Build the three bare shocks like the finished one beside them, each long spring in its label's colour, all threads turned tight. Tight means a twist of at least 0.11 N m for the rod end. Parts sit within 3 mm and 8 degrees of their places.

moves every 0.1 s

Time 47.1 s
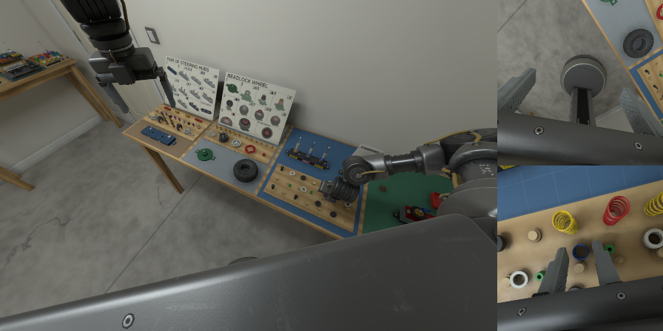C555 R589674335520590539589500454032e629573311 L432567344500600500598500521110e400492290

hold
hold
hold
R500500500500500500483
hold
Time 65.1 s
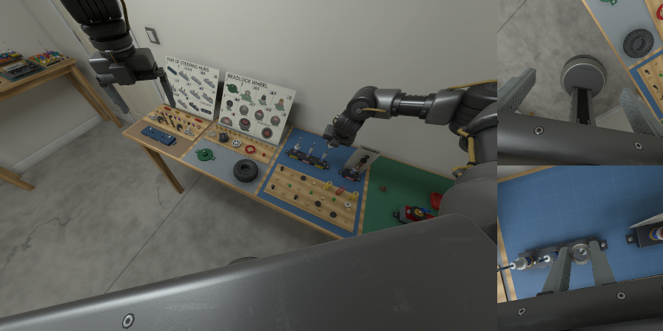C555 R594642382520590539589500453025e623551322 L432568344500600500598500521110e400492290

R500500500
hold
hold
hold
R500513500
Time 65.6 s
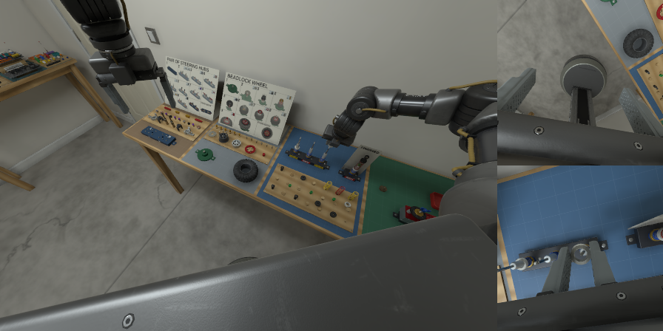C555 R594642382520590539589500454025e623551322 L432567344500600500598500521110e400492291

R499526500
R499533500
R499531501e493513505
R500529500
R500525500
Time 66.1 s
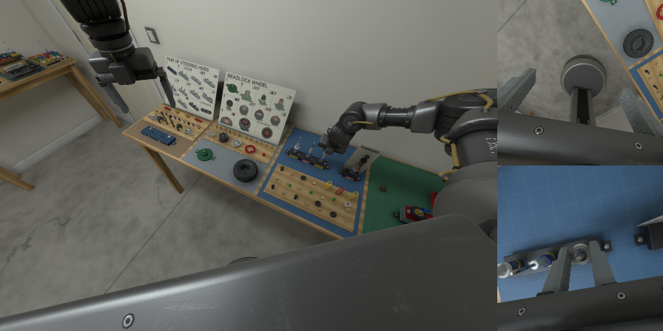C555 R594656383520590539589500454026e619558324 L432567344500600500598500521110e400492290

R500522498
R499519500
R500516500
hold
hold
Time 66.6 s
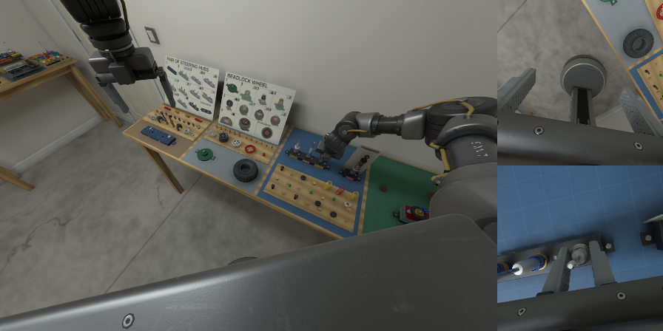C555 R594664382520590538589500454025e618562324 L432567344500600500598500521110e400492290

hold
R500498501500500500511
hold
hold
hold
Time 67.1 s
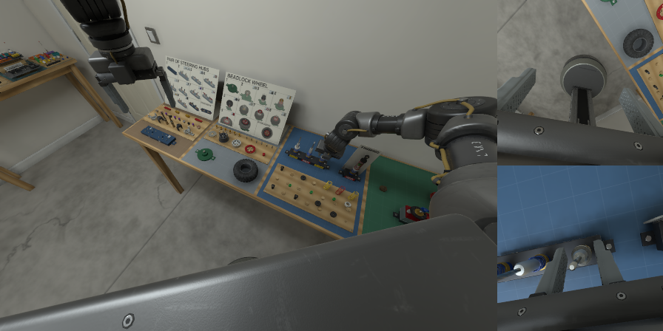C555 R594664383520590538589500454036e618562324 L432567344500600500598500521110e400492290

R499499497
R493496484
R489493469
R494493457501498500500
R504495451500495500500
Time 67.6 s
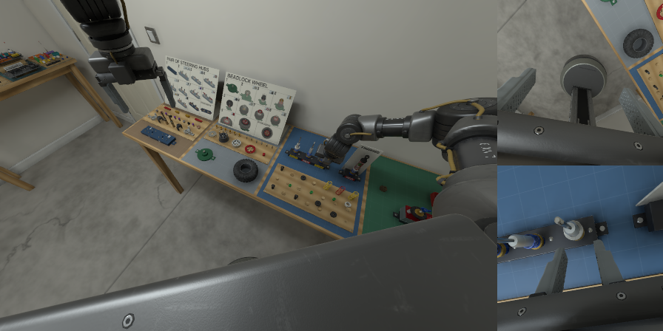C555 R591661372520590539589500455036e622561321 L432567344500600500598500521110e401492290

R514497450500494500500e531494471
R520498451500494500500
R522499451500495500500
R522500450499495500500
R521499451499494500500
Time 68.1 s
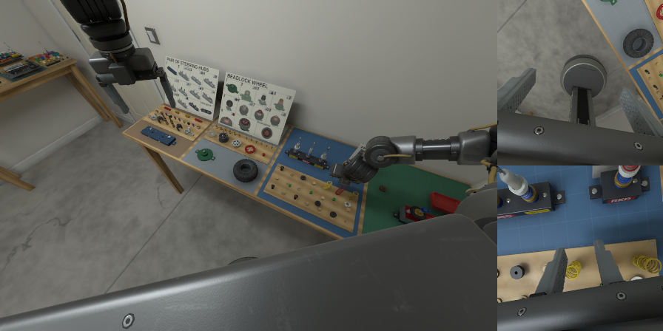C555 R599661349516590541593500463036e639559303 L432567344500600500598500521110e400492291

R522499451500494500500
R521502455500495501500
R519507459500495501500
R512513472
R507517485
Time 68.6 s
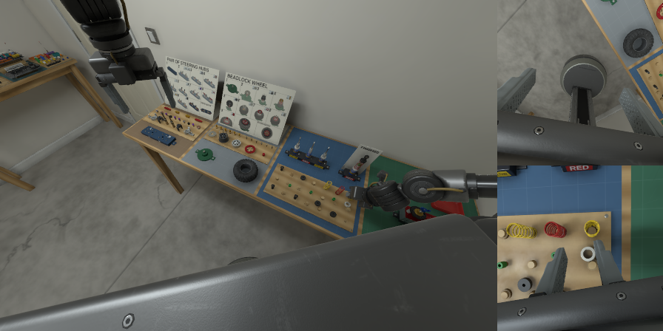C555 R610663326512590542596500472036e650557281 L432567345500600500598500521110e400492291

R502513495
hold
hold
hold
hold
